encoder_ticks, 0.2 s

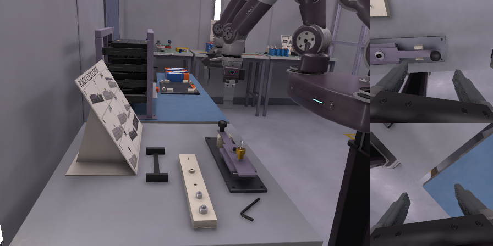R joints 46 11 41 95 0 34 72, 305 -442 169, -1 1 -100, 88 -47 -1, 94. L joints -54 36 20 81 0 42 -139, 330 -183 163, 1 -1 -100, -22 -97 1, 94. Torso joints 811. Base. Camera 603 834 419, -12 -94 -31, -99 11 5
2570,2170,2513,3134,2050,2430,2866,94,1434,2456,2280,2972,2050,2520,465,94,811,0,0,2048

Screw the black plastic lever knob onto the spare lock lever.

2570,2170,2513,3134,2050,2430,2866,94,1428,2369,2288,3045,2044,2534,569,94,811,0,0,2048
